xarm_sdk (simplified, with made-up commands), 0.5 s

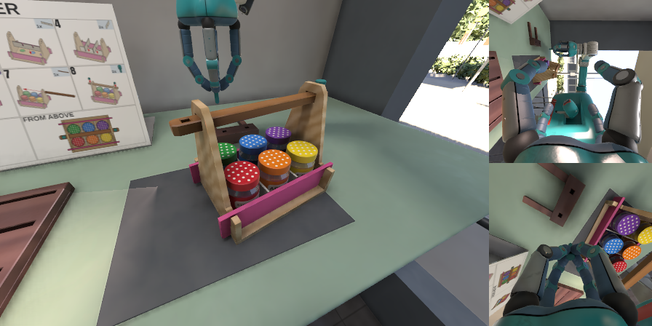R 451 -111 121, 0 0 -100, -95 30 0, 7, tips 0 -9 122, 9 0 122, 0 11 123, -11 0 123. L 388 290 213, 18 -98 -1, 70 12 70, 91, tips 0 53 123, 52 0 123, 0 -52 124, -53 0 123. Base. Head -24 38. Camera 156 -35 185, 72 -32 -62, -40 -92 0
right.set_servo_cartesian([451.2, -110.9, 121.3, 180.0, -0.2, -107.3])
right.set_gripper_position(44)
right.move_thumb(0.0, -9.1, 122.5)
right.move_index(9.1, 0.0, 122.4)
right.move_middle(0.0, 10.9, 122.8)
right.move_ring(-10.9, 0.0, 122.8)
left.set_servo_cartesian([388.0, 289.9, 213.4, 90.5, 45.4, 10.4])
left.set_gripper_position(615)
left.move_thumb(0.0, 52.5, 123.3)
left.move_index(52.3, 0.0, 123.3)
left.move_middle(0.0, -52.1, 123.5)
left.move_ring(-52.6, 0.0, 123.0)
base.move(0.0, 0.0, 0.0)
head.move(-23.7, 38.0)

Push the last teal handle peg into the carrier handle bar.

right.set_servo_cartesian([347.9, -61.0, 187.2, 179.8, 0.1, -53.2])
right.set_gripper_position(0)
right.move_thumb(0.0, 22.5, 94.7)
right.move_index(-30.1, 0.0, 80.2)
right.move_middle(0.0, -28.9, 79.3)
right.move_ring(29.4, 0.0, 79.2)
left.set_servo_cartesian([387.9, 289.9, 213.4, 90.5, 45.3, 10.5])
left.set_gripper_position(620)
left.move_thumb(0.0, 53.2, 123.1)
left.move_index(52.3, 0.0, 123.2)
left.move_middle(0.0, -52.0, 123.3)
left.move_ring(-52.9, 0.0, 122.9)
